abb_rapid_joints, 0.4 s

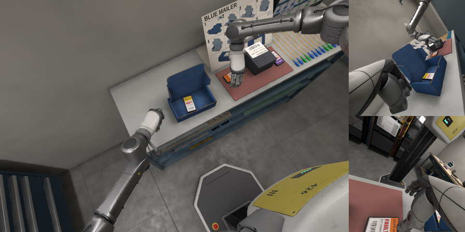R joints 73 45 -90 75 125 -82 -120, 593 -232 970, 0 1 -100, -90 43 1, 82, tips 11 2 134, 25 99 135, 7 100 135, -11 100 131. L joints 24 66 -61 110 -12 -2 68, 562 198 1000, 31 -35 -88, -58 66 -47, 0, tips 22 -48 87, 19 -51 134, 7 -47 81, -11 -43 71. Torso joints 892. Base. Camera 245 239 1786, 35 -11 -93, -47 -88 -7
T_ROB_R: MoveAbsJ [73.3,44.9,-89.9,74.9,125.1,-82.1,-120.2], vmax, fine, tool0;
T_ROB_R: g_MoveTo 81.5;
T_ROB_R: Set_thumb [10.6,2.0,134.0];
T_ROB_R: Set_index [25.1,99.5,135.4];
T_ROB_R: Set_middle [6.8,100.0,135.0];
T_ROB_R: Set_ring [-11.5,100.4,131.4];
T_ROB_L: MoveAbsJ [23.8,65.6,-61.2,109.5,-12.2,-2.3,68.0], vmax, fine, tool0;
T_ROB_L: g_MoveTo 0.0;
T_ROB_L: Set_thumb [22.5,-47.6,86.6];
T_ROB_L: Set_index [19.1,-51.3,134.4];
T_ROB_L: Set_middle [6.9,-47.4,80.8];
T_ROB_L: Set_ring [-11.0,-43.2,71.4];
Set_torso [892.4];
Set_base [0.0,0.0,0.0];

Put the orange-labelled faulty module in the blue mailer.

T_ROB_R: MoveAbsJ [72.2,37.2,-90.6,58.5,114.5,-95.5,-146.9], vmax, fine, tool0;
T_ROB_R: Set_thumb [10.4,2.1,134.0];
T_ROB_R: Set_index [25.0,99.6,135.4];
T_ROB_R: Set_middle [6.8,100.1,135.0];
T_ROB_R: Set_ring [-11.3,101.1,131.1];
T_ROB_L: MoveAbsJ [23.8,65.7,-61.2,109.6,-12.2,-2.2,68.0], vmax, fine, tool0;
T_ROB_L: Set_thumb [22.9,-47.3,86.3];
T_ROB_L: Set_index [18.7,-52.1,134.3];
T_ROB_L: Set_ring [-11.0,-43.2,71.3];
